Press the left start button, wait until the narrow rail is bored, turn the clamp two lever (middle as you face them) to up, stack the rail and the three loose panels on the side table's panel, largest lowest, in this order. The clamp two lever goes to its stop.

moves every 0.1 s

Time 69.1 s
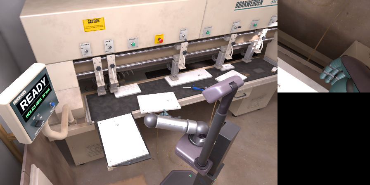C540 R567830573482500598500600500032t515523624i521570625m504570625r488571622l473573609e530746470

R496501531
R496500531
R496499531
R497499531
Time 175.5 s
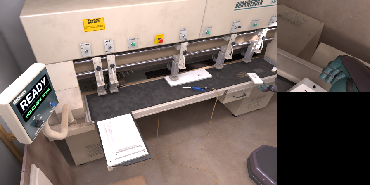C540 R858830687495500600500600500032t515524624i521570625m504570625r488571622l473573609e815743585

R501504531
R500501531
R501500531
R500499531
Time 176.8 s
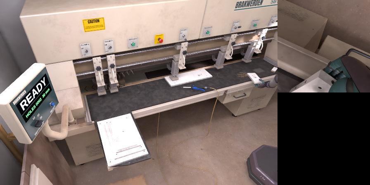C540 R858831705495500600500600500025t515527624i521567625m504567625r488568622l473569609e822744597

Rt500504500i500495500m500495500r500494500l500495500
Rt500504500i500495500m500495500r500495500l500495500
Ri500495500m500495500r500494500l500495500
Rt500501500i500495500m500495500r500494500l500495500
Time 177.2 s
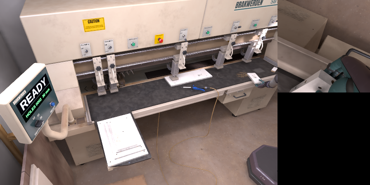C540 R858831705495500600500600500016t515530624i521561626m504562625r488561622l473564609e822744597

Rt500505498i500497499m500499499r500496499l500494500
Rt502519494i499491497m500496498r500496499
Rt504532487i499486494m500494497r500495498
R501498500501500500500t504534485i499483493m501492497
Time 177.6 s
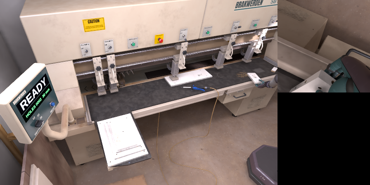C540 R857831705495500600500600500013t515532624i521560625m504560625r487559622l472559609e822744597

R501491499503500499500i499482492m501491496r501494498l500497499
R501483499505500498500t504533485
R501476498507501497500
R500471496507500496500t503533485i500481492
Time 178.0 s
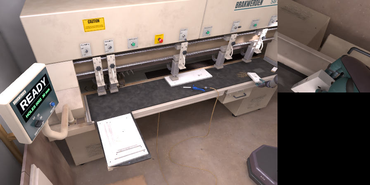C540 R857827704495496600502600504012t516533624i519560625m504559624r488558622l472556609e819745594

R501467490506500497500
R501463484e493476480
R501459478e496464478
R502458475t501533485e499461478
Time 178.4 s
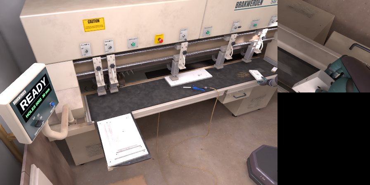C540 R858816700495492600505600508012t517533624i520560625m504559624r488557622l472556608e817739588

R502458473e500459475
R502458473e502459473
R502458472e504459472
R502460474e506461472
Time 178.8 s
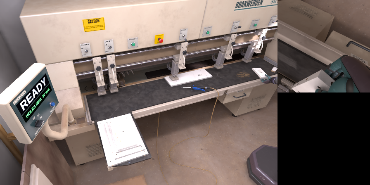C540 R858803692494492600505600508012t516533624i520560625m504559624r488557622l472556608e818725580

R503470481e505472479
Re503485488
R502493496
hold
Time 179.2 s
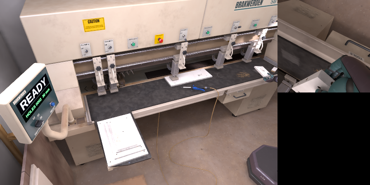C540 R858795687494492600505600508012t516533624i520560625m504559624r488557622l472556608e820718575

hold
Rt500533484m500492497
B502502501
B504505503
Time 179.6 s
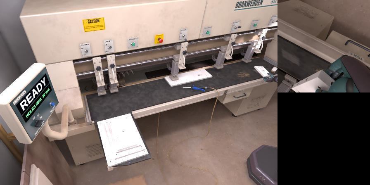C540 R858795687495492600505600509012t516533624i520560625m504559625r488558622l472556608e819718574

B507510506
B509514508
B512518510
R500499499 B515521513
